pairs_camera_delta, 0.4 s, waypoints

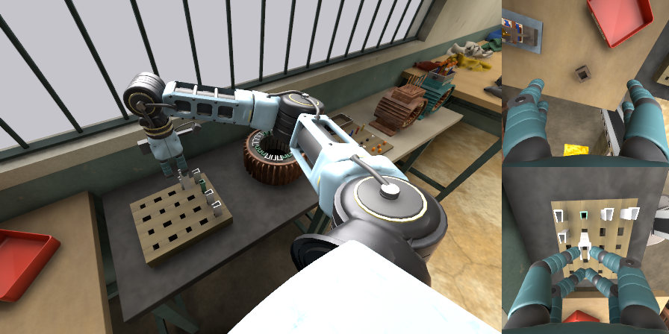R -203 13 564, -1 69 72, 52 62 -59, 10, tips 18 -13 130, 19 12 131, -19 6 130, -19 -6 130. L -539 211 218, 0 69 72, 66 -55 52, 112, tips 19 66 131, 19 -66 131, -19 -66 131, -19 66 131. Base. Head -49 46. Camera 592, 0 -69 -72

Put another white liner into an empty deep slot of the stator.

R: position x=+57 y=-50 z=-7 rotation rx=-0.5 ry=+10.1 rz=+10.4 grip=-10 thumb thumb_x=+0 thumb_y=+9 thumb_z=-3 index index_x=+0 index_y=-14 index_z=-6 middle middle_x=+0 middle_y=-13 middle_z=-6 ring ring_x=+0 ring_y=+12 ring_z=-6 | L: position x=+0 y=+0 z=+0 rotation rx=+0.0 ry=+0.0 rz=+0.0 | base forward=+0 left=+0 turn_left=+0.0 | head pan=+0.2 tilt=+0.0
